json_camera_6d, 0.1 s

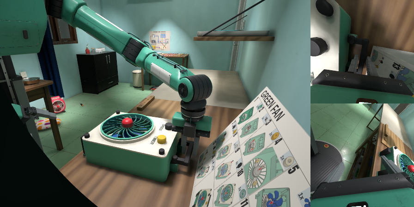R -396 78 594, 36 25 90, 78 -60 -15, 110. L 110 150 555, 1 92 38, 94 13 -32, 24. Base. Camera 1153, -1 -93 -37
{"right": {"position": [-0.396, 0.078, 0.594], "rotation": [-0.506, -0.757, 0.412, 0.784, -0.604, -0.146], "gripper": 0.110}, "left": {"position": [0.110, 0.150, 0.555], "rotation": [0.342, -0.360, 0.868, 0.940, 0.125, -0.319], "gripper": 0.024}, "base": [0.000, 0.000, 0.000]}

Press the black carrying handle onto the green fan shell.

{"right": {"position": [-0.396, 0.078, 0.594], "rotation": [-0.506, -0.758, 0.412, 0.784, -0.603, -0.146], "gripper": 0.110}, "left": {"position": [0.110, 0.130, 0.547], "rotation": [0.342, -0.366, 0.865, 0.940, 0.131, -0.317], "gripper": 0.024}, "base": [0.000, 0.000, 0.000]}
